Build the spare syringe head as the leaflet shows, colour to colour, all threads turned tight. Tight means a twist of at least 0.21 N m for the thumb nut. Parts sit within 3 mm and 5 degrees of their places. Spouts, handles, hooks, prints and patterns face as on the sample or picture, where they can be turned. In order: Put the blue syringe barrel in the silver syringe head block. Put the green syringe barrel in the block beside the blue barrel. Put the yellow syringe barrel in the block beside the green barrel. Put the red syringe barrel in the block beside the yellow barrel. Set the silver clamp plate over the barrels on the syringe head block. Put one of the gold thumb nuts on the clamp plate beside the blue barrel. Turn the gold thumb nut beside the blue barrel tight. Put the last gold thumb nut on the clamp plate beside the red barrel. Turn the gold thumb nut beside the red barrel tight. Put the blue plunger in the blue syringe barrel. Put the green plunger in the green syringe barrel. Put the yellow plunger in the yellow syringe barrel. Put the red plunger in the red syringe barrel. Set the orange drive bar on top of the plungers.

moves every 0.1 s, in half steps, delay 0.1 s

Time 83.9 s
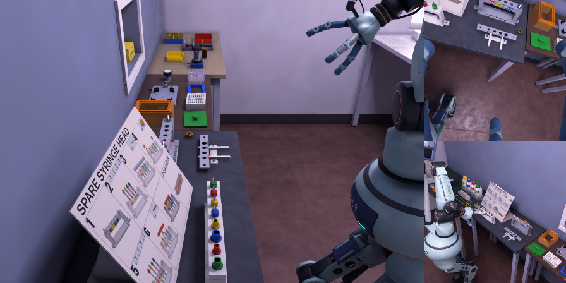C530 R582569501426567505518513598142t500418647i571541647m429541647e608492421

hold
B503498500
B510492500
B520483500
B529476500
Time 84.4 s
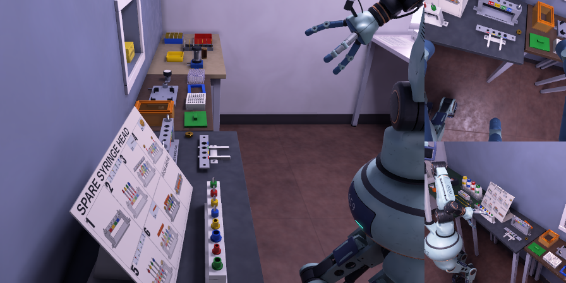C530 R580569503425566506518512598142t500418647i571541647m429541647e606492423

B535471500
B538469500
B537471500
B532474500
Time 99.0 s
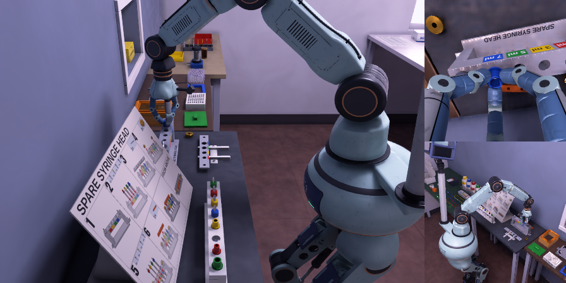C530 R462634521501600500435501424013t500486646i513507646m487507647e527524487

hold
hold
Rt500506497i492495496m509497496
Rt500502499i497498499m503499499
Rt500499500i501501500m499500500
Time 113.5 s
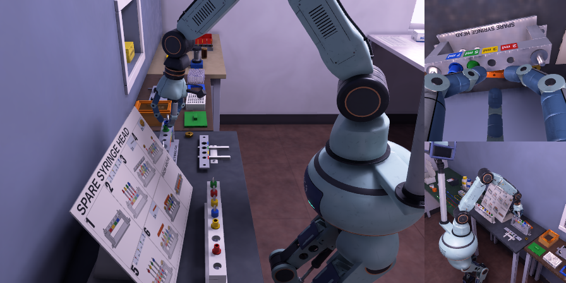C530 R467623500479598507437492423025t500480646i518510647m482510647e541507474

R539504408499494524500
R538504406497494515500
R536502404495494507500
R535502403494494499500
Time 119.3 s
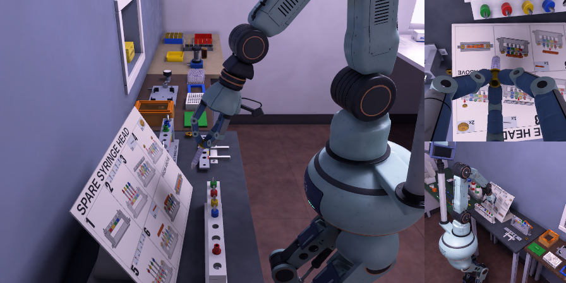C530 R495606443462592492451473417009t500487646i510506646m489506646e582489460

R458502595510508503500t500509496i491494495
R456504592510508503500
R454506590510508503500
R453508591507508497500
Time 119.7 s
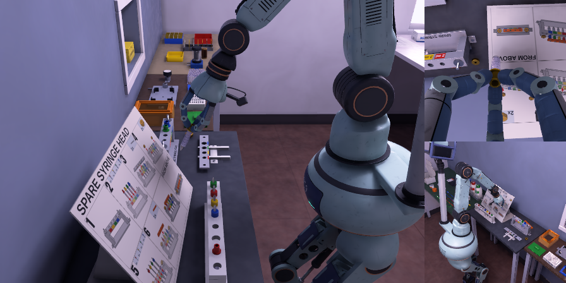C530 R486606464460592500447477418009t500488646i510506646m489506646e576490460

R450510591507508489500
R446510589503506482500
R445510588501506476500
R445512582500506474500
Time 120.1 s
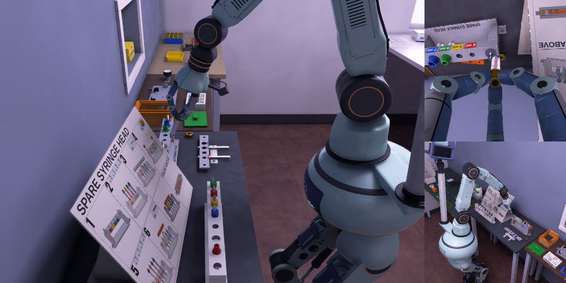C530 R476608484467594505442484420009t500488646i510506646m489506646e563494464

R450512576497504474500
R459508561494504474500
R466506547493504475500
R475506533495504478500
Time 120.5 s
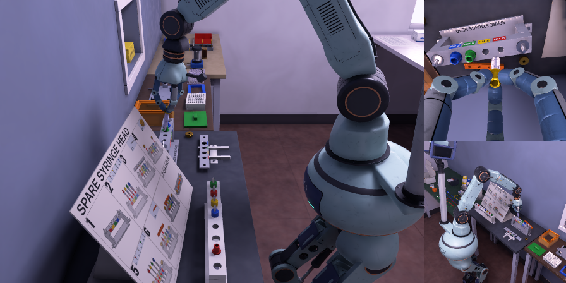C530 R466611500487599503437495423009t500488646i510506646m489506646e545504473

R485504520496504483500
hold
R498500501499500498500
hold
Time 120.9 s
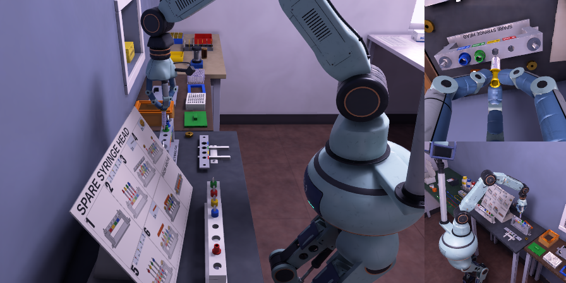C530 R463612505500600500434500424009t500488646i510506646m489506646e536511477

R500500500
R500502500
R500508500502500499500
R500514500505500496500
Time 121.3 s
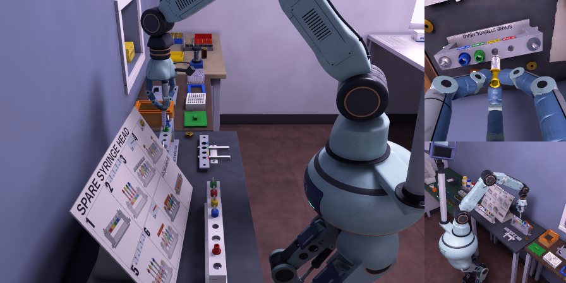C530 R463612505500600500435500424009t500488646i510506646m489506646e536511477

R500520500
R500524500
R500528500
R499534498
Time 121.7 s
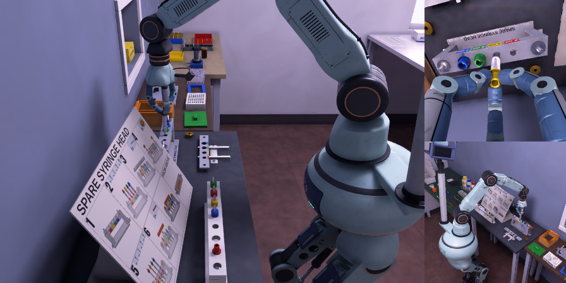C530 R463617505502600502435503424009t500488646i510506646m489506646e534513477

R499540498
R500544500
R500544500
R500542500t500509495i491493495m509494495
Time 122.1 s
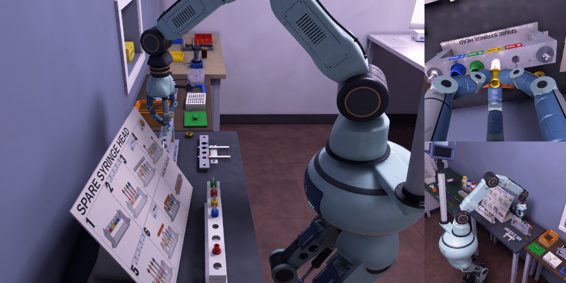C530 R463626505502600502435503424009t500488646i510506646m489506646e531516478

R500534500
R500528500
R500520500
R500512500
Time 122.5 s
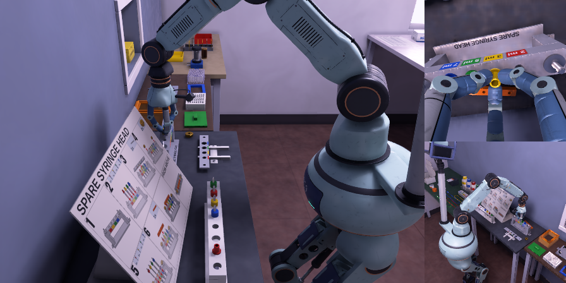C530 R463633505502600502435503424009t500488646i511506646m489506646e528519479

hold
hold
hold
Rt500505498i495497498m505497498
Rt500499500i499500500m501500500
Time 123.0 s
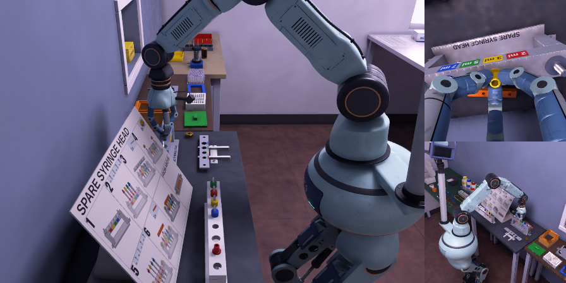C530 R463634505502600502435503424009t500488646i511506646m489506646e528520479

Rt500498500i502501500m498501500
Rt500496500i504502500m496502500
hold
Ri503502500
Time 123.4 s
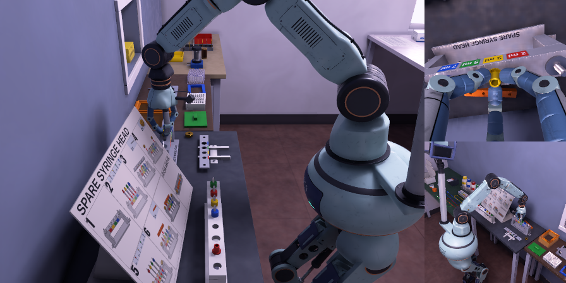C530 R463634505502600502435503424015t500484646i513508647m487508647e528520479

Rt500498500m498501500
hold
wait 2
R500492500t500499500i501501500m499501500
R500482500
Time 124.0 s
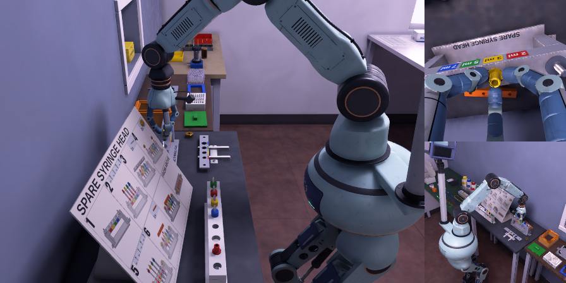C530 R463634505502600502435503424020t500482646i516509647m484509647e528520479

R500472500t500499500
R502464499
R507462489501500507500
R514466476504498517500
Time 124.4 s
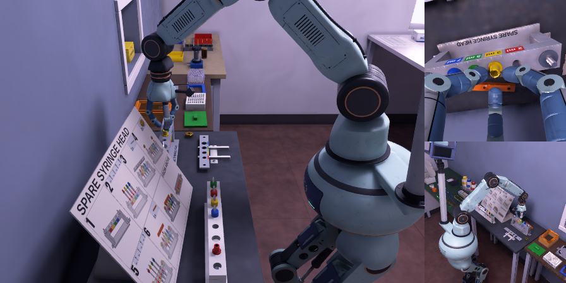C530 R463627505501600502435502424023t500481646i516510647m484510647e530517478

R528478452506498526500
R540488432507498531500
R548496418505496532500
R550502412502496532500
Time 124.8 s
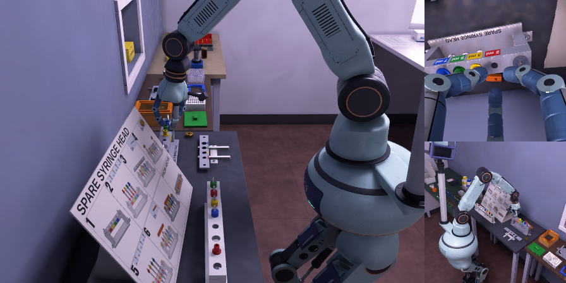C530 R469623493480598506437492423023t500481646i516510647m483510647e542506472

R551504410499496524500
R550504409495494517500
R546504410494492505500
R543502409493494498500
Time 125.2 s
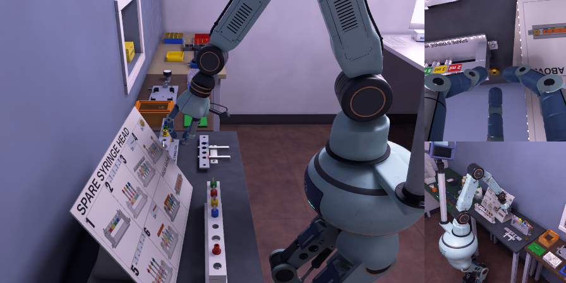C530 R479623473464593504442481421023t500481646i516510647m483510647e555497463

R540502406492494496500
R538504406492492493500
R535502403492492493500
R532502403492494496500
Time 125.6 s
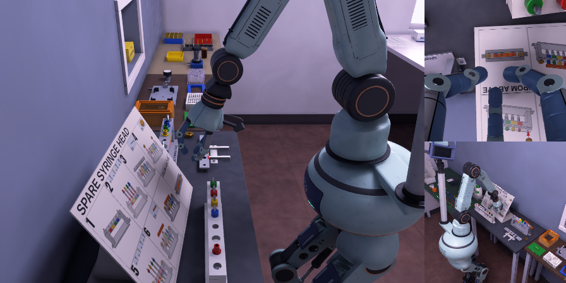C530 R488624452467594498445479419023t500481646i516510647m484510647e561495459

R530504399492494496500
R527504399492492496500
R525504400492492496500
R523502400493494495500
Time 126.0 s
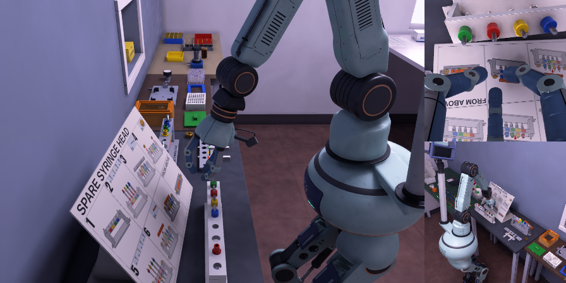C530 R495625430469595491449476417023t500481646i516510647m484510647e562495454

R518502398495494491500
R516504395499494486500
R514504396502494480500
R514504396507494477500
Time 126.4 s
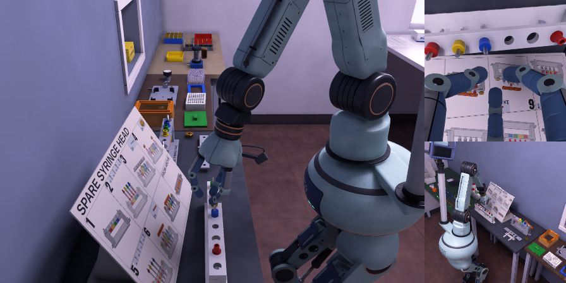C530 R499625408477597489451479416023t500481646i516510647m484510647e560496447

R513506405510496474500
R511510412511496476500
R507522435511496481500
R505534458509496485500
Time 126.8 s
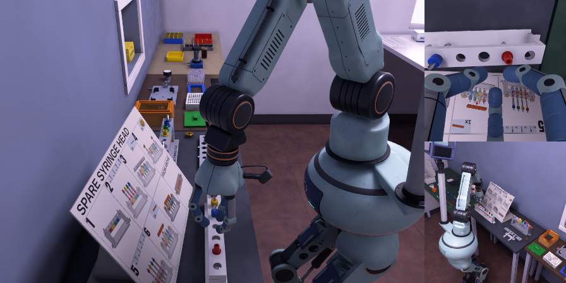C530 R502627388495600496451495413023t500481646i516510647m484510647e552503435

R502540480505498493500
R501542494
R500534500
R498522501
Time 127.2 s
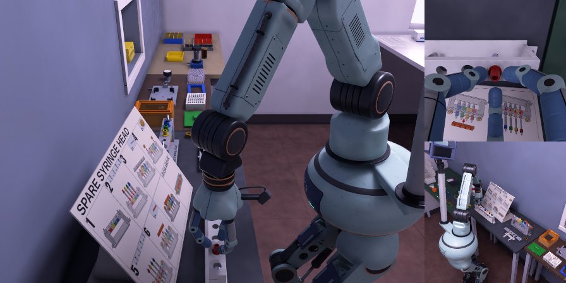C530 R503636384500600500452500412023t500481646i516510647m484510647e546510427

hold
R500502500
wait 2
Rt500504500i496497500m504497500
hold
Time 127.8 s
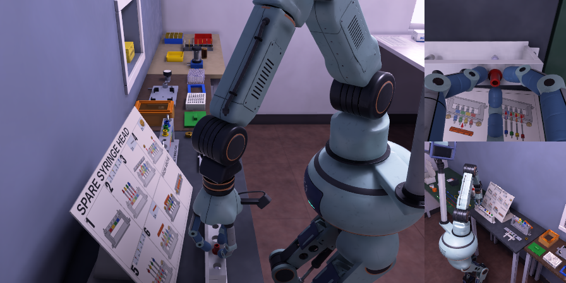C530 R503638384500600500452500412023t500481646i516510647m484510647e545511426

Rt500504500i495497500m504497500
Rt500504500i495497500m505497500
Rt500504500i495497500m505498500
Rt500504500i495497500m505497500
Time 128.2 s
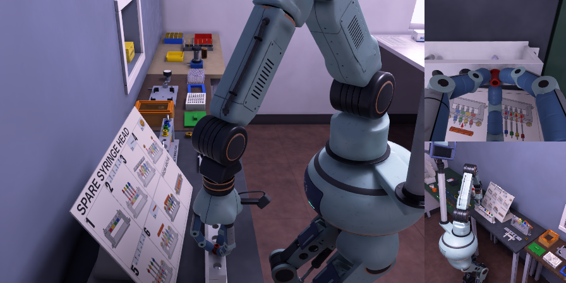C530 R503638384499600500452500412012t500486646i512507647m488507647e545511426

Rt500501500i498499499m502499499
Rt500504498i494496496m506496496
Rt500507496i490494493m510494493
Rt500509495i488493492m512494493
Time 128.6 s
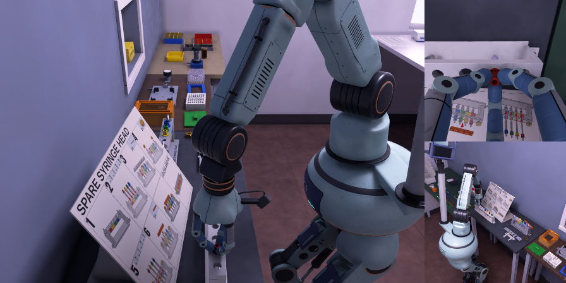C530 R503638384499600500452500412009t500487647i510506647m490506647e545511426

Ri489494493
Rm510495494
Rt500508496m510494494
hold
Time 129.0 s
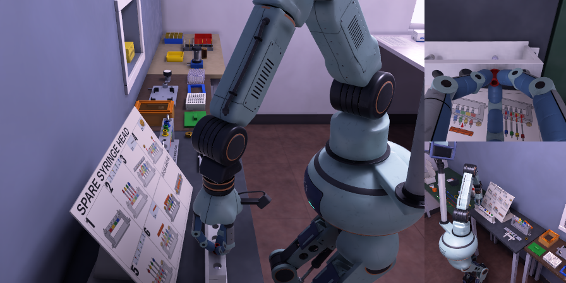C530 R503638384499600500452500412007t500488646i509506646m491505646e545511426

hold
R501492502
R502484503498500501500
R504472505497500502500
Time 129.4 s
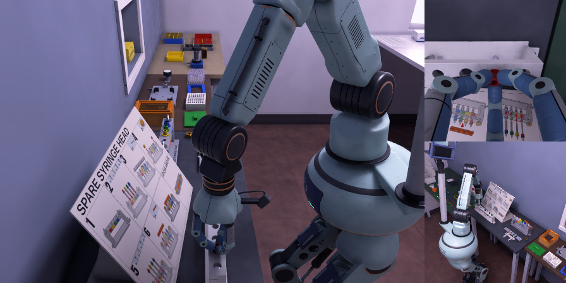C530 R503637384499600500452500412007t500488646i509506646m490505646e546510427

R504460505
R504446505
R504434502i491493494
R504430502
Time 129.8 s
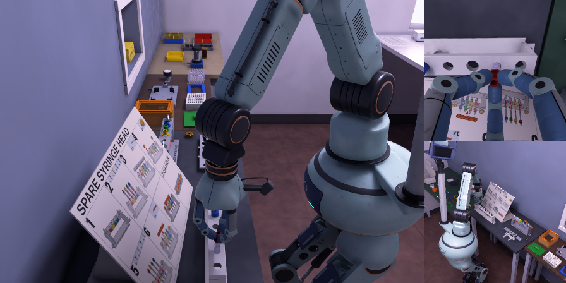C530 R504629385498600498452498412007t500488646i509506646m490505646e550506431

R502432506498500501500
R499444518495500507500
R495454535492502512500
R491466559487504518500
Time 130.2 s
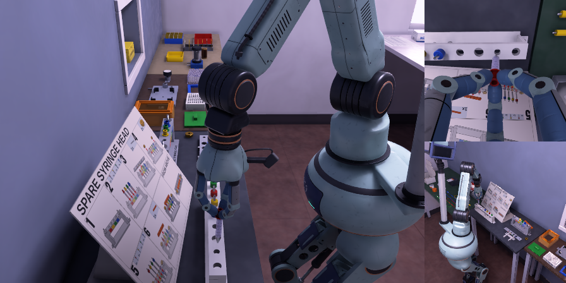C530 R504614387496600496452495413007t500488646i509505646m490505646e558499438

R487476582484504525500
R487482595487504528500
R486484601490504529500
R483486598496504527500
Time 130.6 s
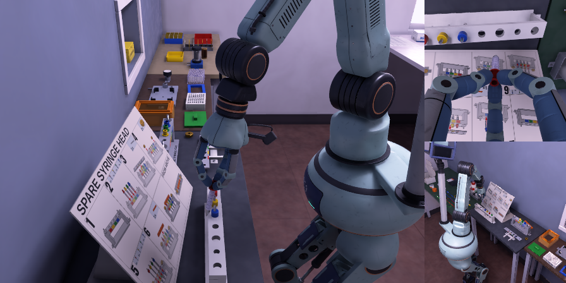C530 R501608403478597486452477415007t500488646i509505646m490505646e570492452

R481486597501506520500
R478486597504508512500
R473488598509508505500
R471492598510508503500
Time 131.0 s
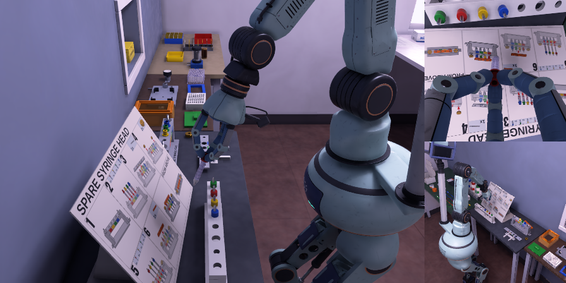C530 R497605425463592486453468418007t500488646i509505646m490505646e581490459

R468494597510508503500
R462496597510508503500
R459498596511508501500
R457500593511508501500
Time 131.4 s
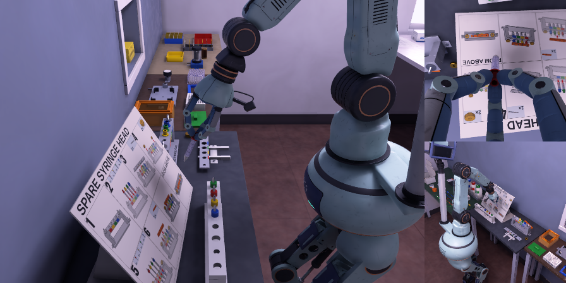C530 R490603447461592493449472419007t500488646i509505646m490505646e581490460

R454502593510508503500
R452506590507506497500
R447508591507506489500
R446510589506506482500
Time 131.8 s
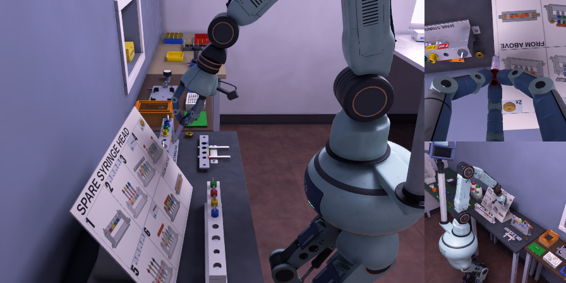C530 R480603467461592501445477420007t500488646i509505646m490505646e573491461

R445510588503506478500
R446510586500506474500
R452510577499504473500i491493495
R459518561497504474500
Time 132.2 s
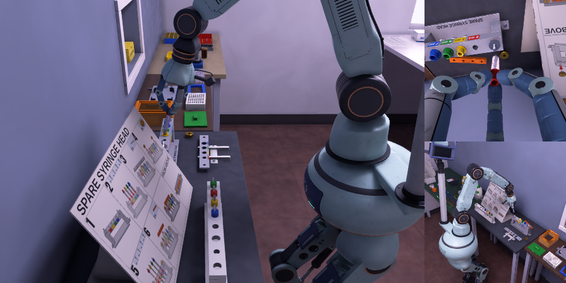C530 R469606487476597504439488422007t500488646i509505646m491505646e555498466

R471524544497504474500
R484524525497504477500
R493518508496502483500
R498510501498502491500
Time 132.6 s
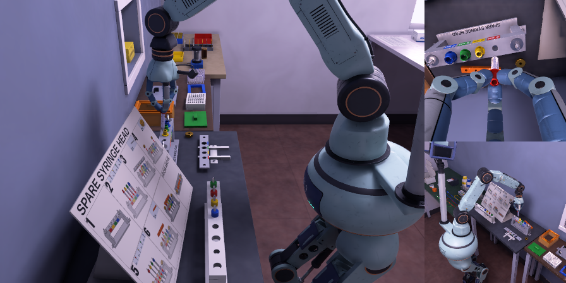C530 R463610497496600501435499424007t500488646i510505647m491505646e540508473

Rt500509495m509494495
hold
hold
R499508498497500502500
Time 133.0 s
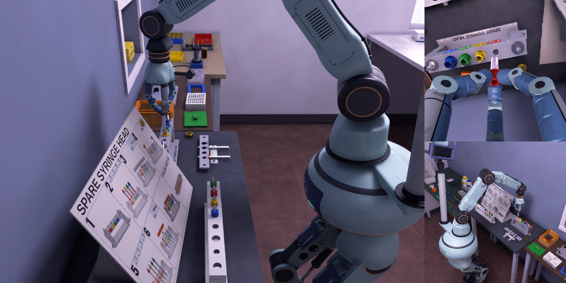C530 R463612497500600500435500424007t500488646i510505647m491505646e537510474

R497516500494500502500
R498520501
R500522500
R500528497
